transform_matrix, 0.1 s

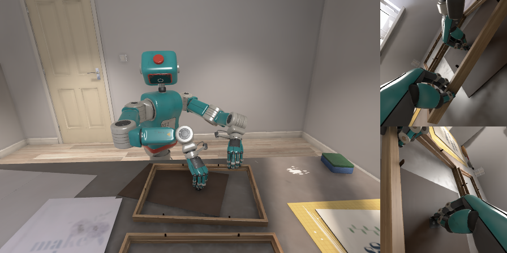R 479 -172 15, 0 0 -100, 97 -24 0, 0, tips 7 29 81, 14 29 81, 2 33 82, -8 30 79, -18 30 73. L 509 -59 45, 9 -16 -98, -50 85 -18, 4, tips 10 -23 82, 15 -37 83, 3 -37 82, -8 -33 80, -19 -33 72. Camera 827 -549 385, -68 66 -32, 70 71 -3
right matrix: 0.244 0.970 0.002 0.479 0.970 -0.244 -0.001 -0.172 -0.001 0.002 -1.000 0.015; gripper: 0.000; thumb: 0.007 0.029 0.081; index: 0.014 0.029 0.081; middle: 0.002 0.033 0.082; ring: -0.008 0.030 0.079; little: -0.018 0.030 0.073
left matrix: -0.861 -0.500 0.095 0.509 -0.508 0.847 -0.156 -0.059 -0.002 -0.182 -0.983 0.045; gripper: 0.004; thumb: 0.010 -0.023 0.082; index: 0.015 -0.037 0.083; middle: 0.003 -0.037 0.082; ring: -0.008 -0.033 0.080; little: -0.019 -0.033 0.072

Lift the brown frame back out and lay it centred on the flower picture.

right matrix: 0.409 0.912 0.001 0.479 0.912 -0.409 0.000 -0.175 0.000 0.001 -1.000 0.015; thumb: 0.015 0.048 0.070; index: 0.013 0.021 0.077; middle: 0.003 0.027 0.079; ring: -0.008 0.029 0.079
left matrix: -0.862 -0.499 0.094 0.508 -0.507 0.847 -0.156 -0.059 -0.002 -0.182 -0.983 0.045; gripper: 0.000; thumb: 0.008 -0.040 0.075; index: 0.013 -0.025 0.077; middle: 0.003 -0.035 0.082; ring: -0.007 -0.028 0.077; little: -0.019 -0.034 0.072
